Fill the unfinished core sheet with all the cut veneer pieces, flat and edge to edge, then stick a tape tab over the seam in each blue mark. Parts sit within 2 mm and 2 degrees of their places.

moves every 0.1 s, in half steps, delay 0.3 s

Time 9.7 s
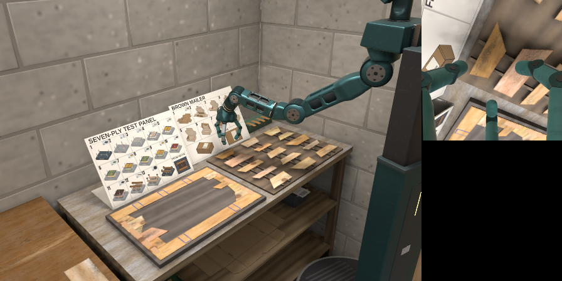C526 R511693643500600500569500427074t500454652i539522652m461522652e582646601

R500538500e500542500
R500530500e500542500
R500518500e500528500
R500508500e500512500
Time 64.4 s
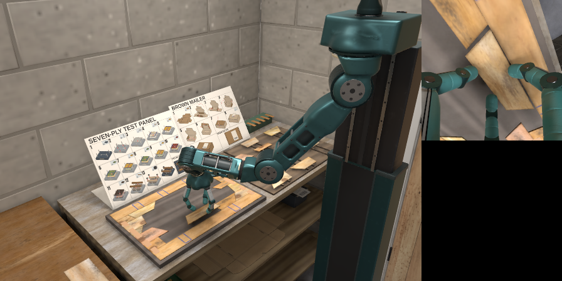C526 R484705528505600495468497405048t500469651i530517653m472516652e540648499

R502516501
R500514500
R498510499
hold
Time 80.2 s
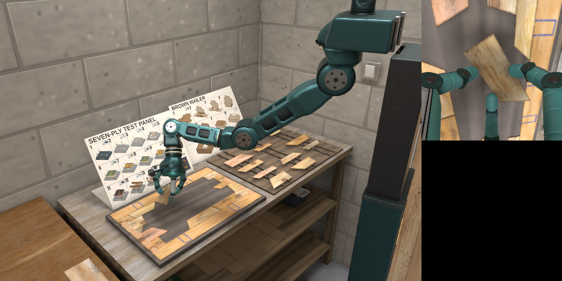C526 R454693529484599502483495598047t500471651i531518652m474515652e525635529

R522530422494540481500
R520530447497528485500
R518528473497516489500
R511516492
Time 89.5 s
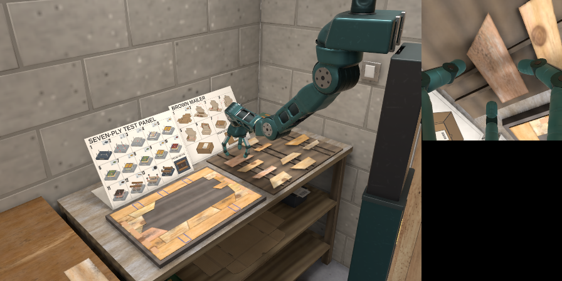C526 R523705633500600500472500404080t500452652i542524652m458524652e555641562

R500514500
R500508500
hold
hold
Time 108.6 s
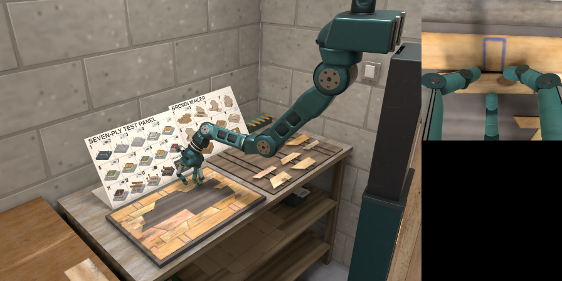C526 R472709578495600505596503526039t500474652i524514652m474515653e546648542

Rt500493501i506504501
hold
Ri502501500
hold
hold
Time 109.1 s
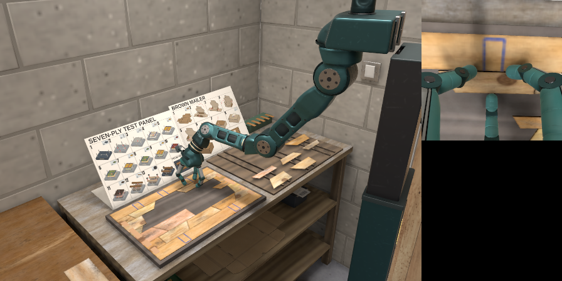C526 R472709578495600506596503526051t500466652i529517653m471517653e546648542

R498500504
R495500506
R494500508
R495500506
hold
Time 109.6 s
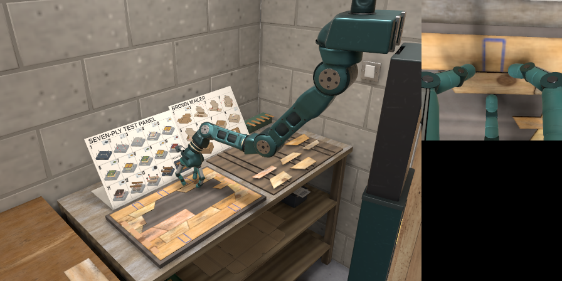C526 R472709578495600506596503526052t500465652i530517653m470517653e546648542

hold
R502500496
R503498495m501500499
R503492495
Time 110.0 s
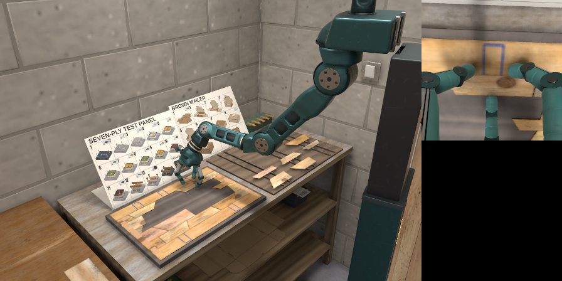C526 R471709579495600505596503526053t500465652i530517653m469518653e544646543

R501484498
R503474499
R502466501
R500466500
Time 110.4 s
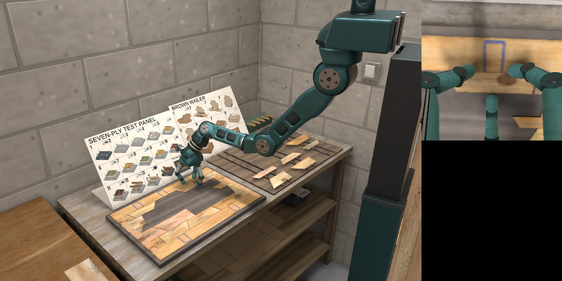C526 R471708578495600505596503526052t500465652i530517653m470517652e545647542

R500470500
R500478500
R500486500
hold
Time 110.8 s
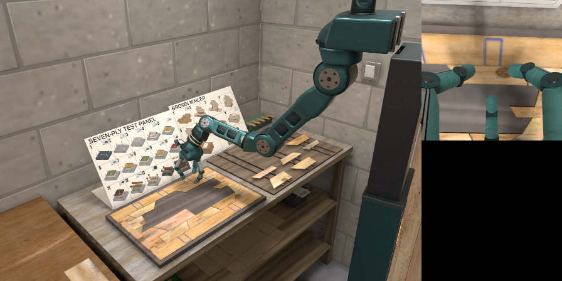C526 R471701578495600506596503526052t500465652i530517653m470517652e546647542

hold
R500500500
hold
hold
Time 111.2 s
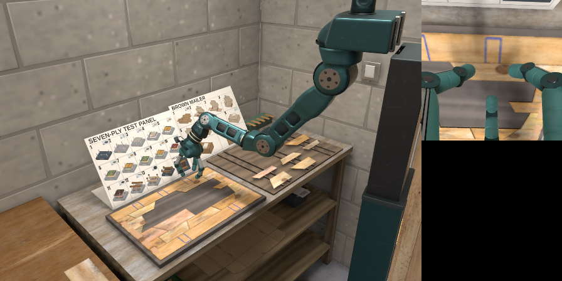C526 R471699578495600506596503526052t500465652i530517653m470517652e545647542

R513496505t500499500i501501500m499501501
R531494514
R557494525500498500500
R579496534498498499500
R595498542
R601498545499500497500
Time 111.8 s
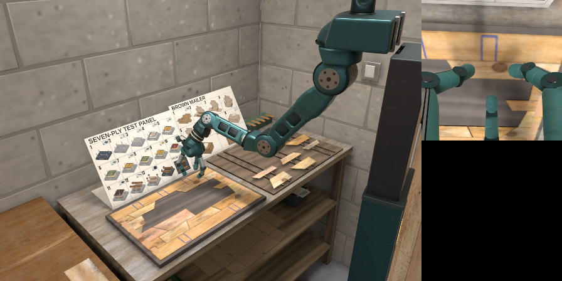C526 R476698580495600506596503527055t500464653i531518653m469518653e549649543

R602498546497502496500
R602498546
R601500548499502497500
R603500548499504497500
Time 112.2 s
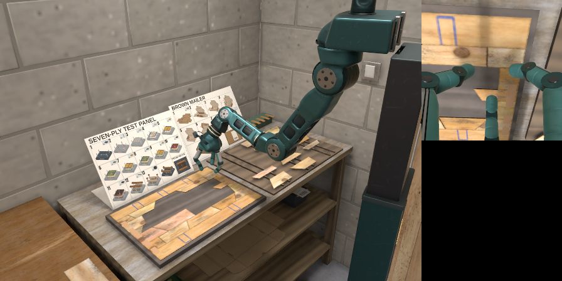C526 R496697589495600505596503527055t500464653i531518653m469518653e561654544

R601500548497504496500
R603500548497504496500
R601500549499504497500
R601500548499504497500
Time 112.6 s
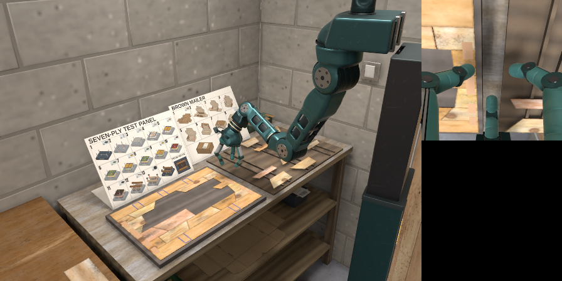C526 R519697600496600504597503525055t500464653i531518653m469518653e570656547

R601500548
R601500548498502499500
R602500546497502496500
R602500546
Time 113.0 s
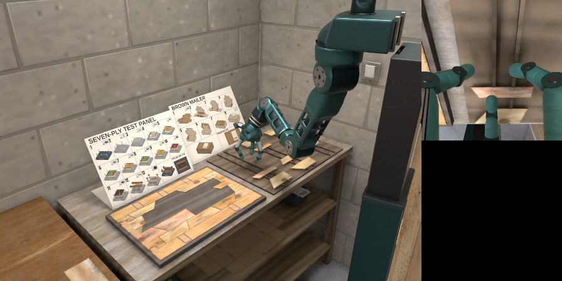C526 R541697610498600503597502522055t500464653i531518653m469518653e578655552

R601502545
R601502545499500497500
R596500540
R587500536499498497500
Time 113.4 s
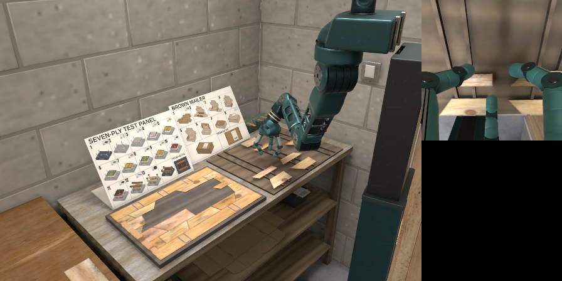C526 R560697619498600501598501521055t500464653i531518653m469518653e584652558

R565502527
R543502517498498499500
R519502507
R505500503
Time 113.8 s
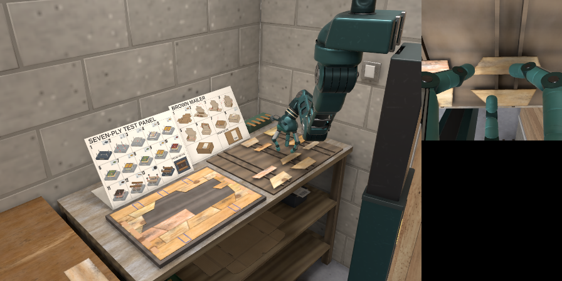C526 R583697629499600500597500522055t500464653i531518653m469518653e594644568

R498502499501500498500
hold
hold
R495508504
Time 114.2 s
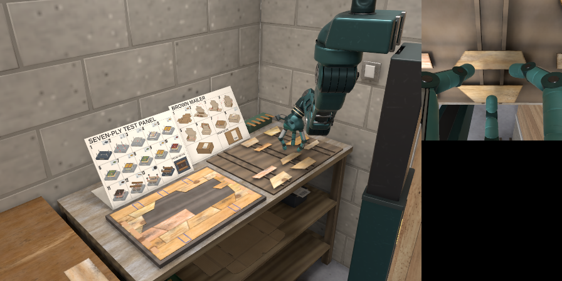C526 R587698630499600500597501523055t500464653i531518653m469518653e595643569

R494518508
R489528512
R486534513
R490538511
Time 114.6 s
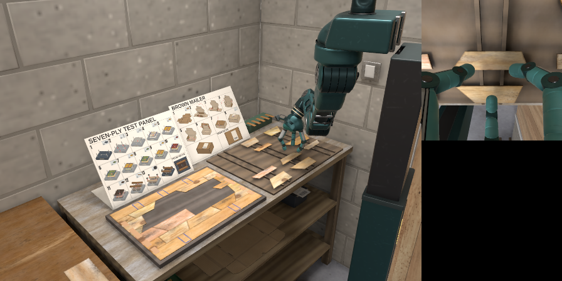C526 R586699631500600500597500523055t500464653i531518653m469518653e595642570

R495536504
R497528501
R499520502
R500510500502500501500
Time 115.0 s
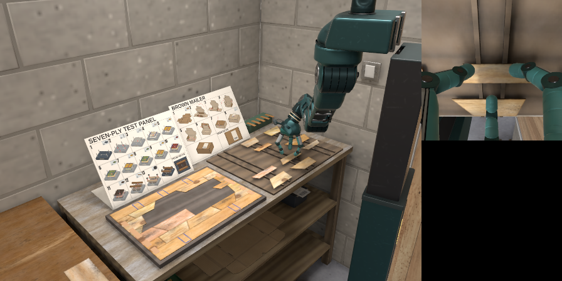C526 R584707633500600499597500523055t500464653i531518653m469518653e594640573

hold
hold
Rt500503500i497498500m503498500
Rt500509500i492495500m508495500
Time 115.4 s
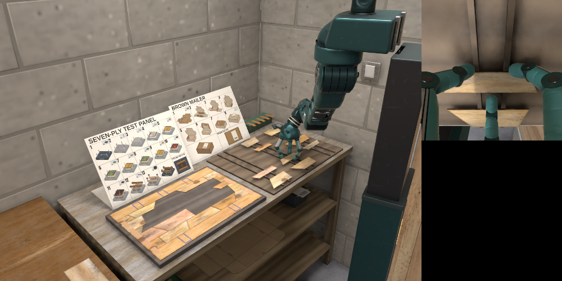C526 R584710633500600500597500523055t500464653i531518653m469518653e594640573

Rt500512500i489494500m511493500
Rt500512500i489494500m511494500
Rt500502499i496498498m504498498
Rt500500498i497498497m505497497
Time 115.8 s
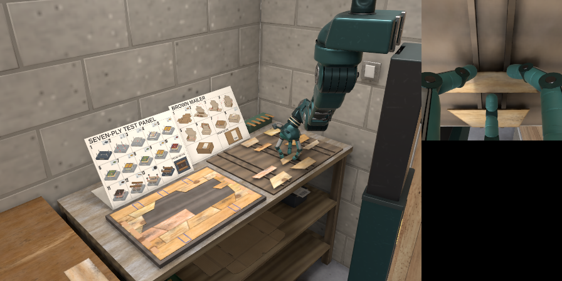C526 R584710633500600500597500523042t500471653i526515653m474515653e594640573

hold
hold
Rm505497498
R500496500
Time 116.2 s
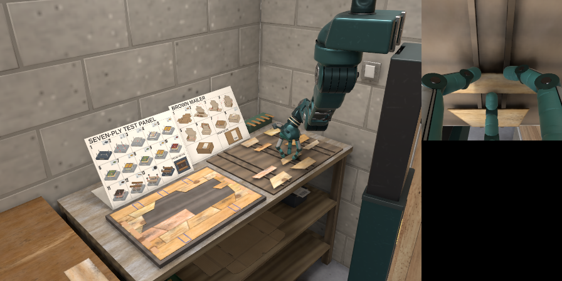C526 R584710633500600500597500523039t500473652i524514652m474515653e594640573

R500488500
R499476502
R500468500
R500464500
R500464500
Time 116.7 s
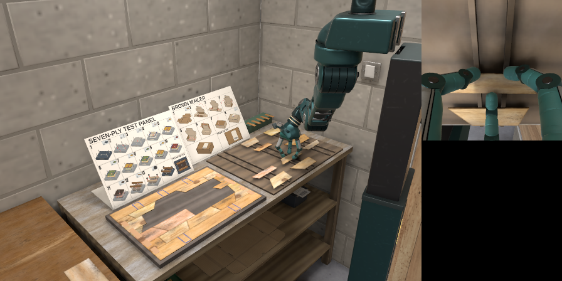C526 R584708633500600500597500523040t500473651i524514652m474515653e594640572

R498472499
R498480499
hold
hold
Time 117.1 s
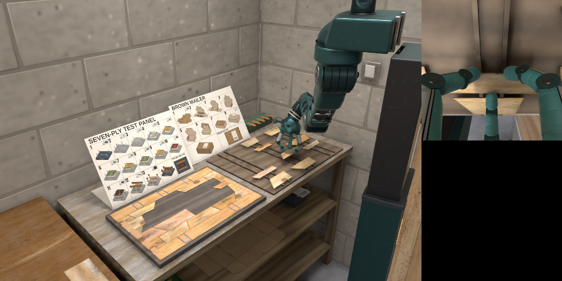C526 R584702634500600501597500523040t500473651i524514652m474515653e594641572

hold
R486496493
R469494482500502500500
R442494468
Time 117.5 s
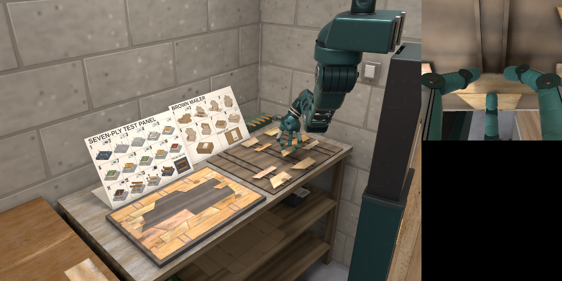C526 R584699633500600500597500523040t500473651i524514652m474515653e594641572

R421494457502504501500
R403496448502504501500
R399498444
R397498443501502503500
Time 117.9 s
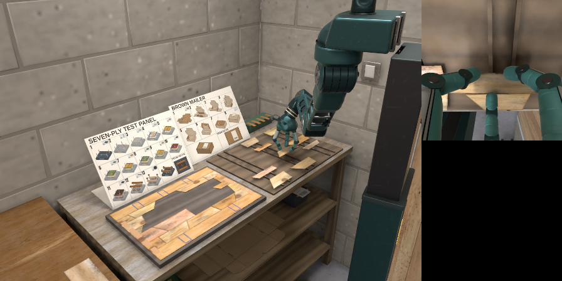C526 R577698630500600500598500522040t500473651i524514652m474515653e591645568

R398498441501500503500
R396498440
R398498441501498503500
R399498439501496503500
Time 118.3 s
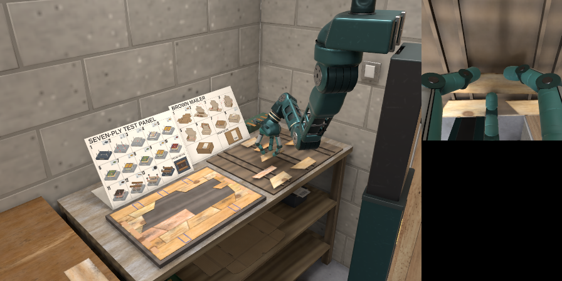C526 R553697616499600502598501520040t500473651i524514652m474515653e580654554

R400498437501494503500
R399498439
R399500439501496503500
R399500439501494503500
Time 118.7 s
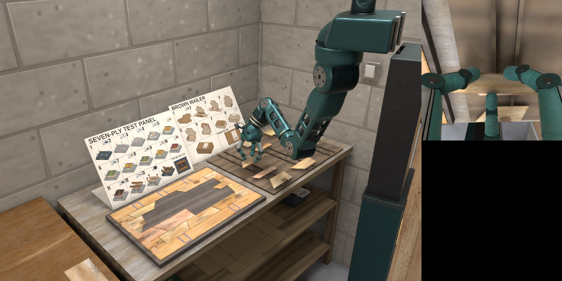C526 R531697603498600503598501522040t500473651i524514652m474515653e573656546

R399500439501494503500
R399500439501494503500
R399502439
R399502439502498501500
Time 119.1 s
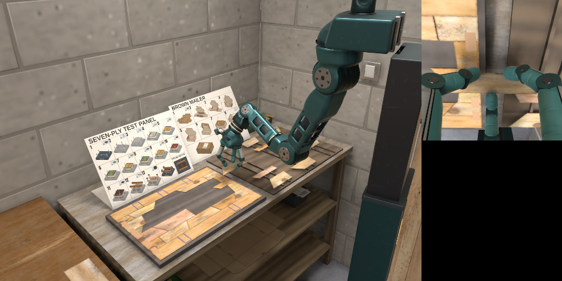C526 R511697591498600503597502525040t500473651i524514652m474515653e567657542

R398502441501498503500
R398506441501498503500
R397508443501500503500
R397508443503502504500
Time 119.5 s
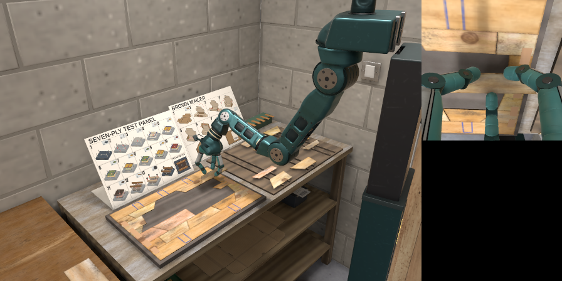C526 R489697578497600504596502528040t500473651i524514652m474515653e557654539

R398510445
R405516449501504503500
R415520454501506503500
R439522469
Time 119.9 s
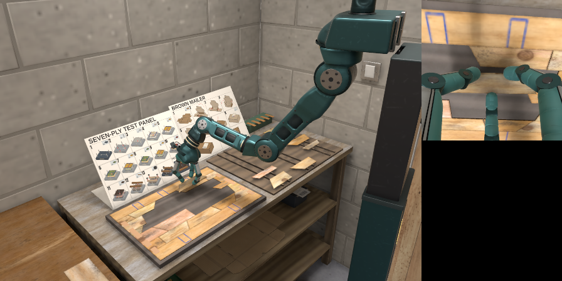C526 R464699564496600505596502528040t500473651i524514652m474515653e540646536

R465522484501502503500
R487514495
hold
hold
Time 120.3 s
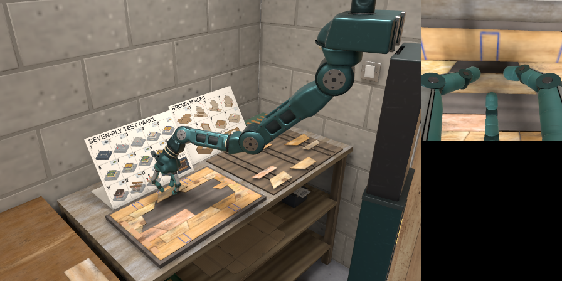C526 R448704555496600506597502525040t500473651i524514652m474515653e529637534

hold
hold
R502508501
R502512501
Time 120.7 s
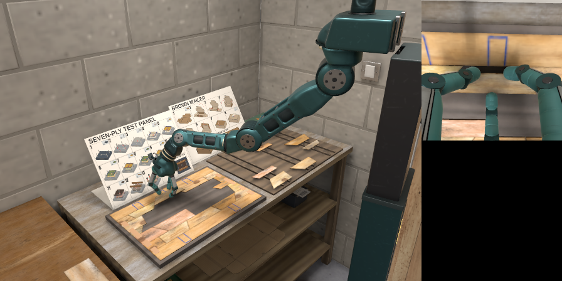C526 R447705555495600506597503525040t500473651i524514652m474515653e529637534

R502516501
R502516501
R500514500
R499510502
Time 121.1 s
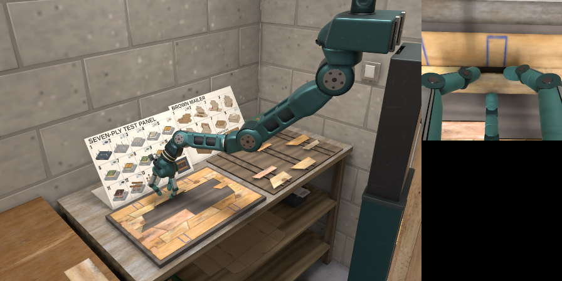C526 R448706555495600506597503525040t500473651i524514652m474515653e529637534

hold
R500502500
Rt500498500i500500499m503498498
Rt500494501i503502500m499501499
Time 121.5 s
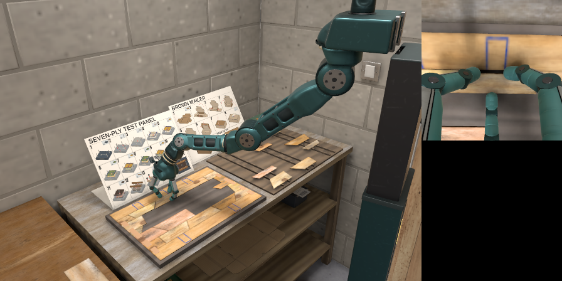C526 R448709555495600506597503525040t500473651i524514652m474515653e528636534

Rt500492501i506503501m496502500
Ri506504501m495503501
Rm495503500
Ri502501500m497502500
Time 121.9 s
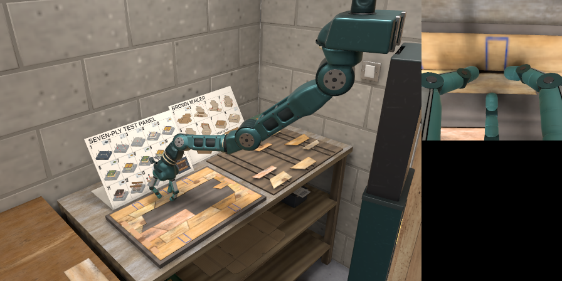C526 R448709555495600506597503525043t500470652i525515652m474515652e528636534

Rm497502500
Rm499500500
R495500504
R494500508m500500501
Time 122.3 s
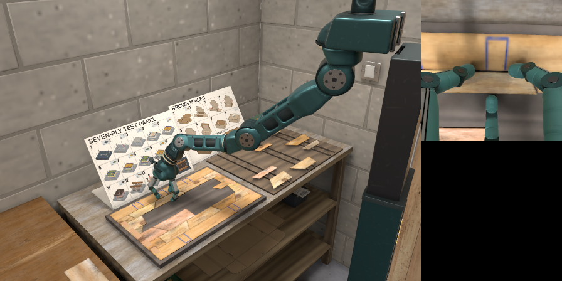C526 R448709555495600506597503525054t500465652i530518653m469518652e528636534

R494500508
R495500506
Rm501499500
hold
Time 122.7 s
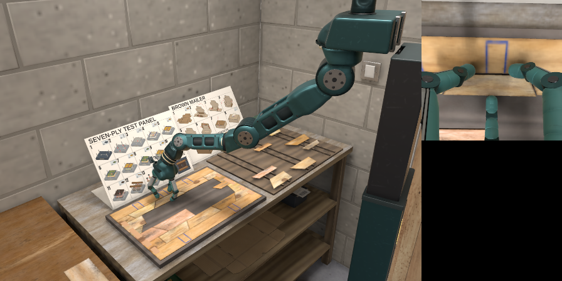C526 R447709556495600506597503525054t500465652i530518653m468518653e526634535

R501500498m502499499
R504498497
R505492496
R502484496
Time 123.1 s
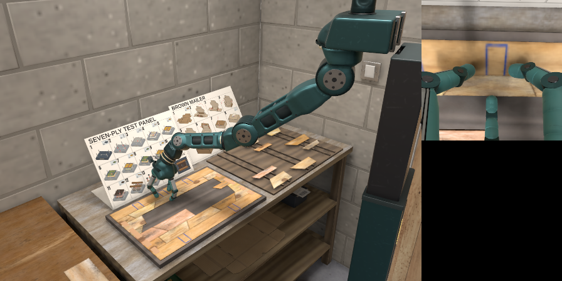C526 R446709556495600506597503525054t500465652i530518653m469518653e526633536

R501474498
R500468500
R500466500
R500468500
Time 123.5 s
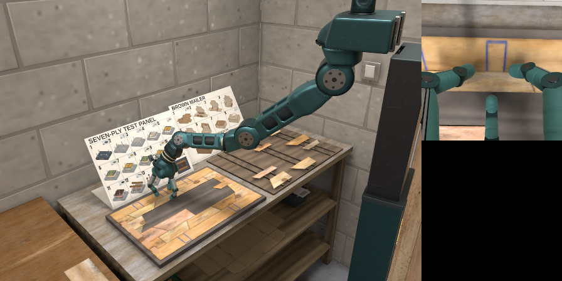C526 R447707556495600506597504525053t500465652i530518653m470517652e527635535

R500478500
R500488500
R500494500
hold
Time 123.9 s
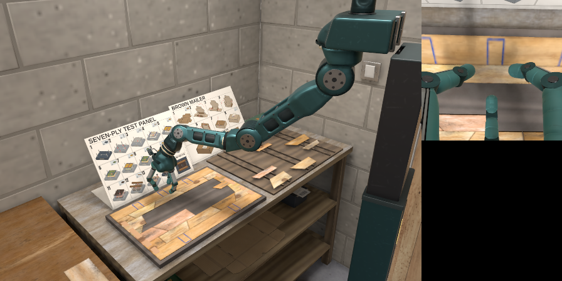C526 R447700556495600506597504525053t500465652i530518653m470517652e529637534

hold
hold
R513496497t500494500i505503500m495503500
R530492493t500489500i510506500m490506500
R557494489498500499500t500488500i511506500m489507500
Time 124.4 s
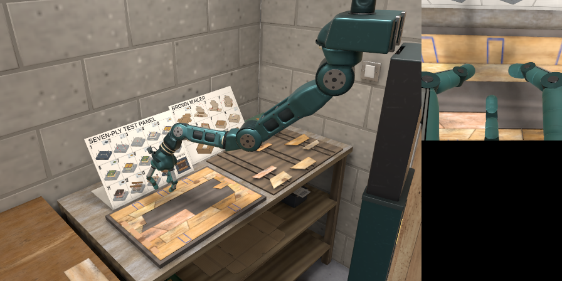C526 R447699556495600506597503525053t500465652i530518653m470517652e529637534

R578494484497500496500t500492500
R593496480497500496500
R599498479497502496500
R603500479496502495500
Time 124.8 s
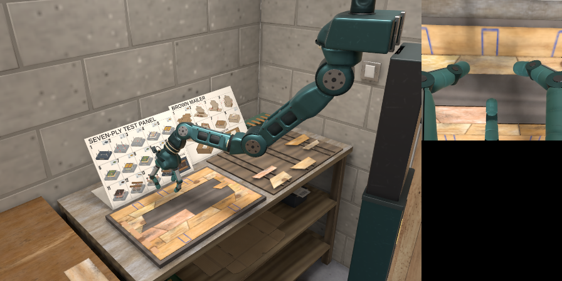C526 R455697554495600505597504525075t500454653i540523653m461523652e539647531

R603502479496502495500
R603502479496504495500
R602504480
R598506480497506496500
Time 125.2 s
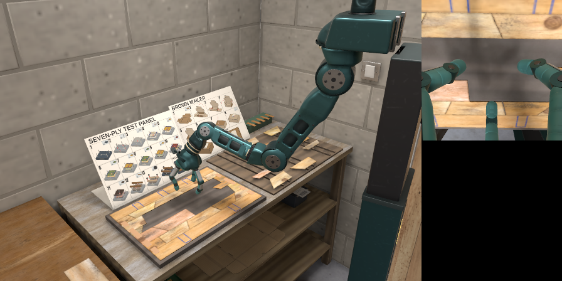C526 R477697549497600503597503524080t500452653i542524653m458524652e557658526

R587506484496506495500
R565508488497504496500
R539510493499502497500
R520506497499502497500
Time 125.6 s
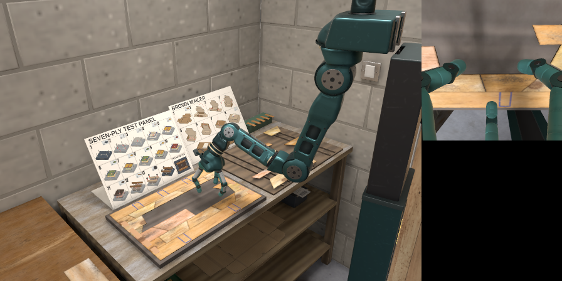C526 R498697545498600501598502520080t500452653i542524653m458524652e574663520

hold
hold
hold
B500500501
